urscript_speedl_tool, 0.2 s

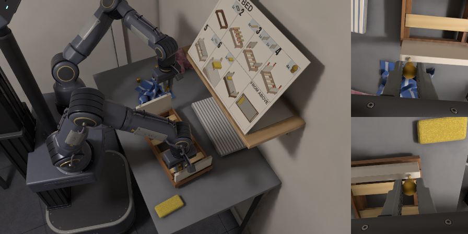R 25 1105 576, 0 100 0, -87 0 -49, 19. L -26 1057 932, 0 100 0, -87 0 -49, 19. Base. Camera 2019, 1 81 59, 100 -1 0

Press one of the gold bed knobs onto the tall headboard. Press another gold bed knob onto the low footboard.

speedl(in_tool([-0.002, 0.005, 0.031, 0.00, 0.00, 0.00]), a=5) # right
rq_move(255) # right
speedl(in_tool([0.000, 0.000, 0.000, 0.00, 0.00, 0.00]), a=5) # left
rq_move(254) # left
set_base([0.000, 0.000, 0.00])
